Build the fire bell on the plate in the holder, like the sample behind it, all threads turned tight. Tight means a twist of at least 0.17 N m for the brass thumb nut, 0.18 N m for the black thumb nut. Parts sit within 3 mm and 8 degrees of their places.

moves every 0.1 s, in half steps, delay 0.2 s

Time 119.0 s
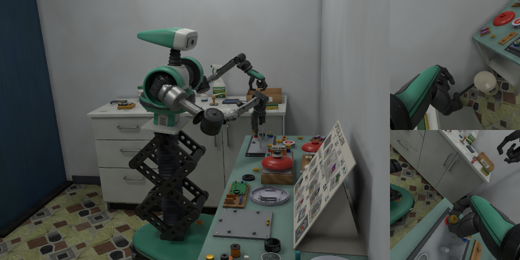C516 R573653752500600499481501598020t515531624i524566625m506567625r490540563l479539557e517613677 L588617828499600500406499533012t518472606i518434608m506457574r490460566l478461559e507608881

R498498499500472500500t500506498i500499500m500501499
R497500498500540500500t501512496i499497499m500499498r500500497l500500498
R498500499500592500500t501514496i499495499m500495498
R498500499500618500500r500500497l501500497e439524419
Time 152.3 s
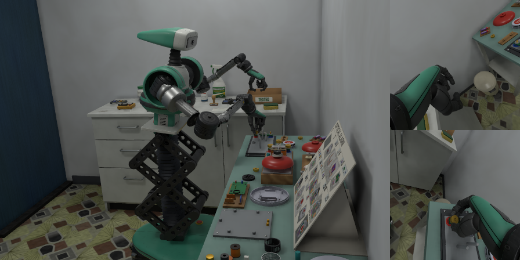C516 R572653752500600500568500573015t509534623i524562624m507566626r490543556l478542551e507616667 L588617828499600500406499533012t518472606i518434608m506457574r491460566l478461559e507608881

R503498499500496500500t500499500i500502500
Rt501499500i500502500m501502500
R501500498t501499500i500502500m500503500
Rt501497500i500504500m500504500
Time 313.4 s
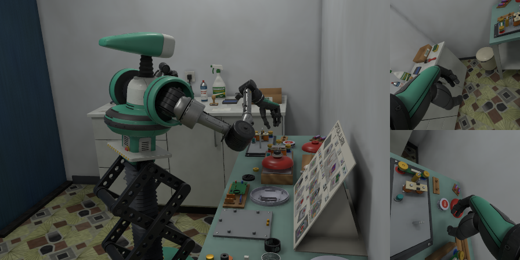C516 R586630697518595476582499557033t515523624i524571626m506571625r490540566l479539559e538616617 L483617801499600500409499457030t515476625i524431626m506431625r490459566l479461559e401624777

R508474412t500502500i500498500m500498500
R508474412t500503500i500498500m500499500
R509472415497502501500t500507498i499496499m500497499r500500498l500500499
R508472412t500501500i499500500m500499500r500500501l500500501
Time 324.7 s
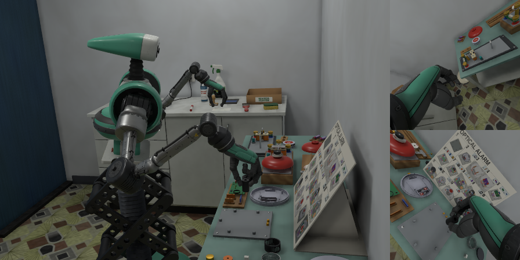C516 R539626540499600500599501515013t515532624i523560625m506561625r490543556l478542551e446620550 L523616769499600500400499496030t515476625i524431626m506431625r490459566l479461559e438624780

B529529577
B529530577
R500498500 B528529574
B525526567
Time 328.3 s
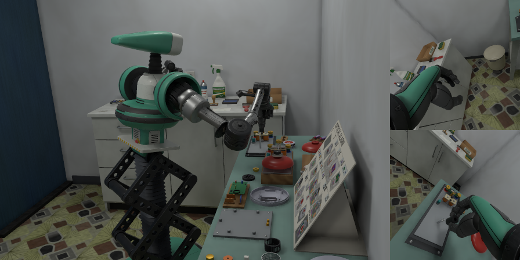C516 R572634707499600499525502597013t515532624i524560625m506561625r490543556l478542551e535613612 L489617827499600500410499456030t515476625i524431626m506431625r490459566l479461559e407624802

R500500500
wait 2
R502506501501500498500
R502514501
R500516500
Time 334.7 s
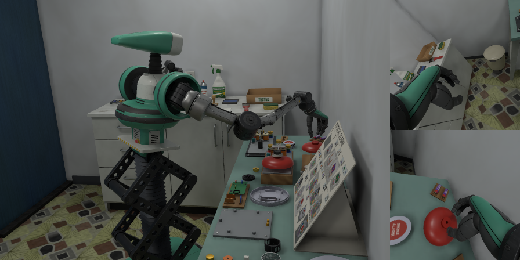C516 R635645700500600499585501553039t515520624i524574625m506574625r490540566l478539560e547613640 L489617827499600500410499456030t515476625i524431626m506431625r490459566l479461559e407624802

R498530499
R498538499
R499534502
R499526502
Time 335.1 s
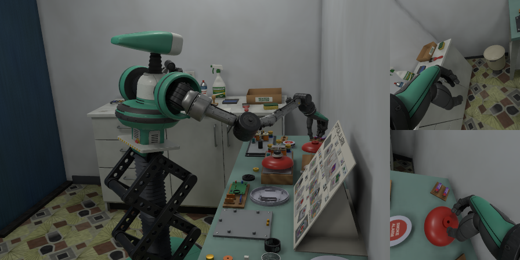C516 R635650700499600499585501552039t515520624i524574625m506574625r490540566l478539560e546614640 L489617827499600500410499456030t515476625i524431626m506431625r490459566l479461559e407624802

R500518500
hold
hold
R498502499t500503500i499498500m500498500
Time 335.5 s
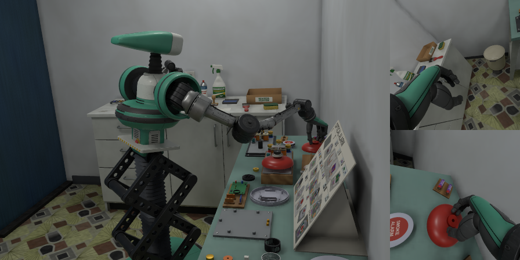C516 R635655700500600499585501553039t515520624i524574625m506574625r490540566l478539560e546616640 L489617827499600500410499456030t515476625i524431626m506431625r490459566l479461559e407624802

Rt500509500i499492500m500492500
Rt500511500i500489500m500489500
Rt500503500i500499500m500499500
Rt501510498i500499499m500498499r500501498l500500498
Rt502517495i499495498m500496498r500500497l501500497
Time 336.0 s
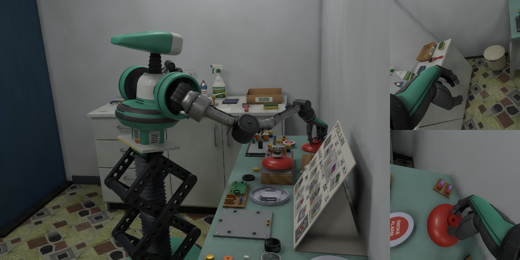C516 R635654700500600499585501553028t515524625i524567625m506568625r490540566l478539560e546616640 L489617827499600500410499456030t515476625i524431626m506431625r490459566l479461559e407624802

Rt502520494i499493498m500493497
Rt501519494i499491498m500491497r500500497l501501497
Rt501518495r500500497
Rl501501498
Rr500500497l500500498
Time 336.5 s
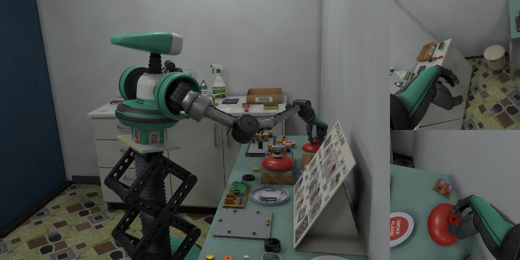C516 R635655700500600500585500553025t516528624i524567625m507568624r490540563l479539556e546616640 L489617827499600500410499456030t515476625i524431626m506431625r490459566l479461559e407624802

hold
Rr500501497l500500498
hold
hold
R498474499r500501499l500501499
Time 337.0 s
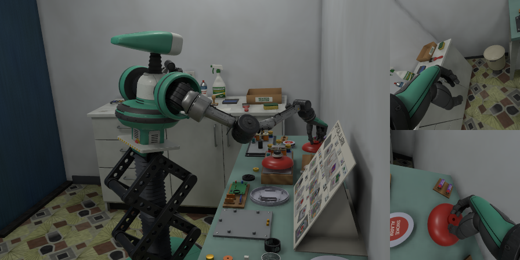C516 R635655700500600500585500553025t515528624i524567625m507568624r490541558l479540553e546616640 L489617827499600500410499456030t515476625i524431626m506431625r490459566l479461559e407624802

R493444500
R466420504
R431420510m499491497r499501499l500501499
R404436511500502500500
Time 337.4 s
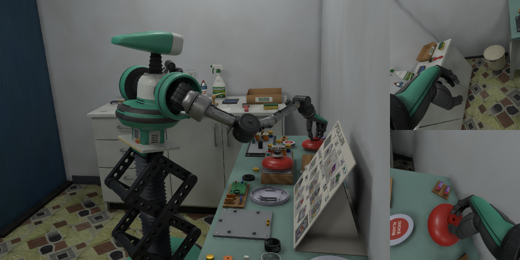C516 R634648700499600499585501552024t515528624i524567625m507568625r490542557l478541552e546615639 L489617827499600500410499456030t515476625i524431626m506431625r490459566l479461559e407625802

R391452512
R386464513
R387466514e481498453
R387466514
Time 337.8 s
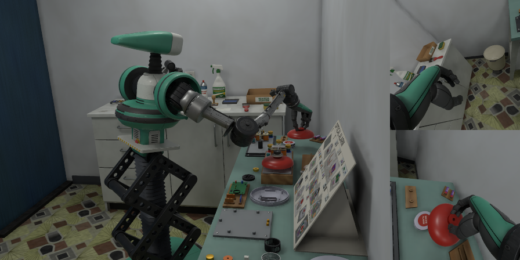C516 R615636702501600500586500552024t515528624i524567625m506568625r490542556l478542551e543615630 L489617827499600500410499456030t515476625i524431626m506431625r490459566l479461559e407624802

R386466513
R385466515
R387474514
R399500512
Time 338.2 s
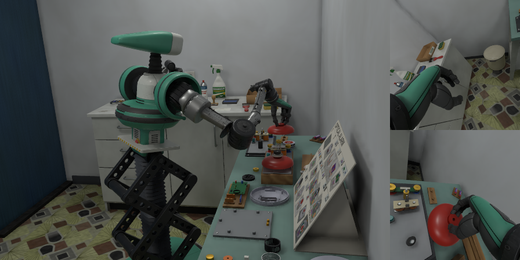C516 R589629705501600500586500551024t515528624i524567625m506568625r490542556l478542551e539615620 L489617827499600500410499456030t515476625i524431626m506431625r490459566l479461559e407624802

R415530508499502502500
R446554505
R474558502
R494538501
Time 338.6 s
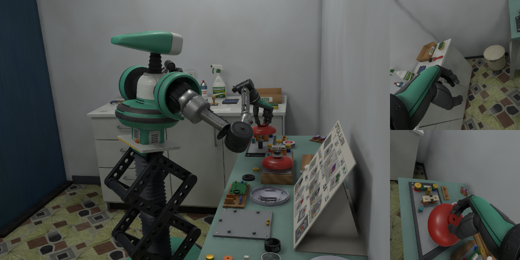C516 R573632707501600499586500551024t515528624i524567625m506568625r490542556l478542551e536617618 L489617827499600500410499456030t515476625i524431626m506431625r490459566l479461559e407624802

R499514502
hold
hold
hold
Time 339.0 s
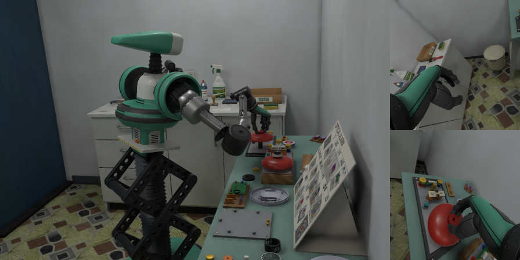C516 R571639707500600499586500551024t515528624i524567625m506568625r490542556l478542551e534619616 L489617827499600500410499456030t515476625i524431626m506431625r490459566l479461559e407624802

hold
R498504499503500499500
R498510499
R498514499503500499500
R498512499
R498510499
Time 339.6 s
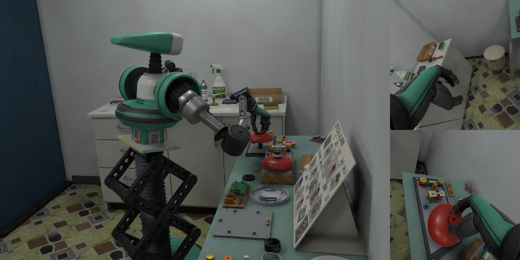C516 R571640707500600500586499551024t515528624i524567625m506568625r490542556l478542551e532619615 L489617827499600500410499456030t515476625i524431626m506431625r490459566l479461559e407624802

R500508500
hold
hold
hold
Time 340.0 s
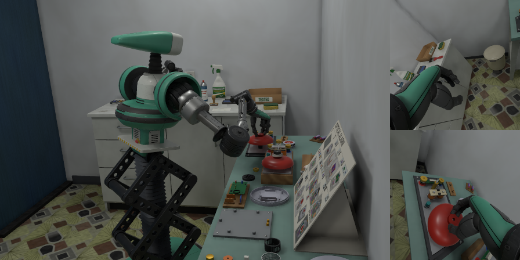C516 R571643707501600501586499551024t515528624i524567625m506568625r490542556l478542551e532620614 L489617827499600500410499456030t515476625i524431626m506431625r490459566l479461559e407624802

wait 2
R498512499
R498524499
R500528500
R500522500t501513497i499493499m500493498
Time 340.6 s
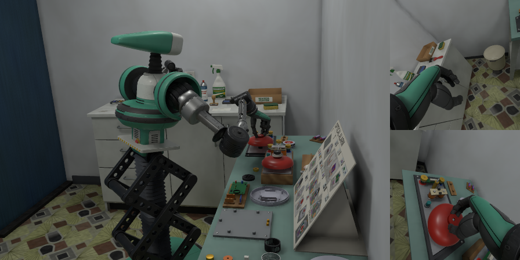C516 R571645707500600501586499551024t515528624i524567625m506568625r490542556l478542551e531620614 L489617827499600500410499456030t515476625i524431626m506431625r490459566l479461559e407624802

Rt500504499i500498499m500498499
R500504500t500499500i500501500m500501500
R500502500t500499500i500502500
Rt500499500i500502500m500502500
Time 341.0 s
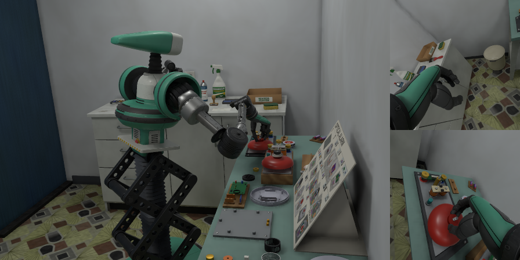C516 R571649707501600501586499551026t515527624i524567625m506569625r490542556l478542551e530621613 L489617827499600500410499456030t515476625i524431626m506431625r490459566l479461559e407624802

Rt500498500i500503500m500503500
Rt500496500i500504500m500504500
Rt500496500i500502500m500504500
Rt500496500m500502500
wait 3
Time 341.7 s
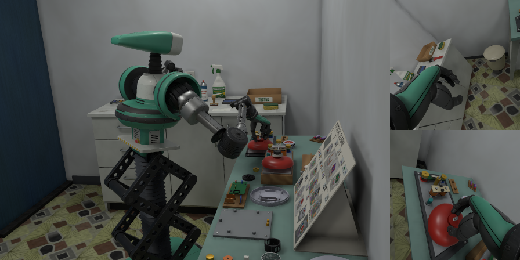C516 R571649707501600501586499551036t515522624i524572625m506574625r490542556l478542551e530621613 L489617827499600500410499456030t515476625i524431626m506431625r490459566l479461559e407624802

Rt501499500
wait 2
R500474500
R503444495t500495500i500504500m500504500r500499502l500499501
R511418481501498498500t500493500i500507500m500506500r501497503l500500503
R519416460499494497500m500504500r500499506l500499503
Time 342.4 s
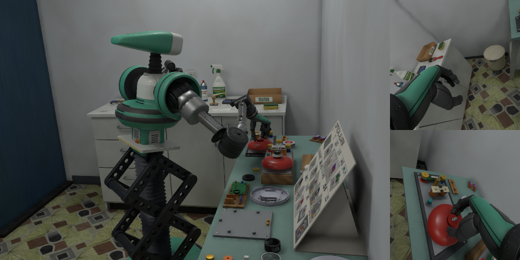C516 R571644707501600501586499551038t515520624i524572625m506575625r490542556l478542551e531620614 L489617827499600500410499456030t515476625i524431626m506431625r490459566l479461559e407624802

R530434436497486493500t500497500r500499504l501498506
R539458420494480491500r500500503
R541478417492480490500r500500502l500500503e465404415
R537488426494484491500r500500502l500500502e462420431
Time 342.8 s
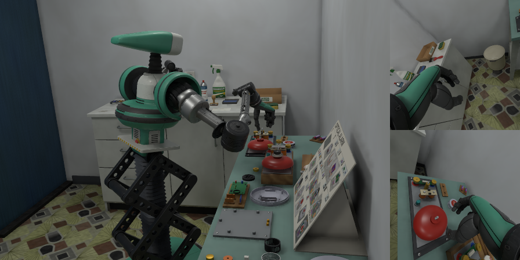C516 R577630696505600499581497558049t515514624i524578625m506579625r490540562l478539557e530608604 L489617827499600500410499456030t515476625i524431626m506431625r490459566l479461559e407624802

R535492432497484491500r500500502e455490463
R541496424495482489500r500500502e446554483
R548498407493482488500r500500502
R550496399492482490500l501500501
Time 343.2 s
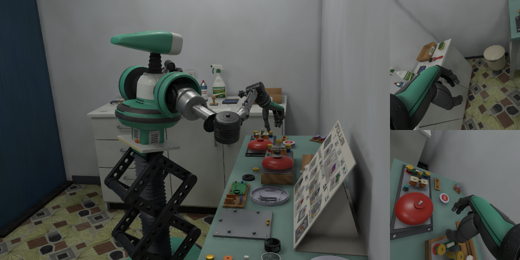C516 R584628683511599497574494567049t515514624i524579625m506579625r490540564l478539559e524600595 L489617827499600500410499456030t515476625i524431626m506431625r490459566l479461559e407624802

R549494401491480489500
R550494403491480489500
R549496405489480491500
R549500405488478489500
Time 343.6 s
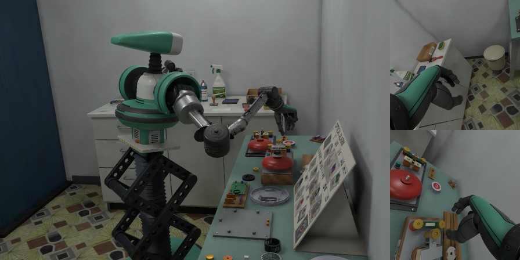C516 R596627661519598494562492578049t515514624i524579625m506579625r490540566l479539560e513612593 L489617827499600500410499456030t515476625i524431626m506431625r490459566l479461559e407624802

R546508408489478488500
R541530417491480489500
R533552433493484493500
R523570455
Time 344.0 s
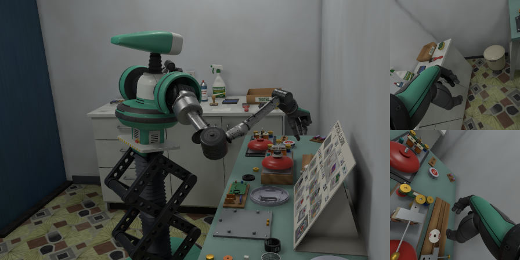C516 R605630642527596492549494587049t515514624i524579625m506579625r490540566l479539560e511614593 L489617827499600500410499456030t515476625i524431626m506431625r490459566l479461559e407624802

R514576476497498498500
R504574491
R501558498
R500534500
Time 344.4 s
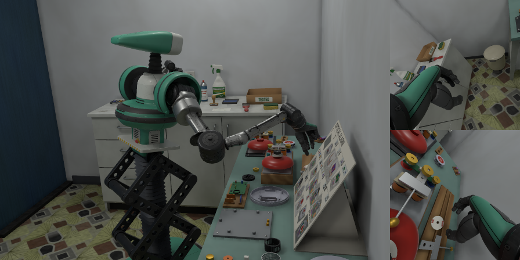C516 R609643636529595491546495589049t515514624i524579625m506579625r490540566l479539560e509617594 L489617827499600500410499456030t515476625i524431626m506431625r490459566l479461559e407624802

R500510500
hold
hold
hold
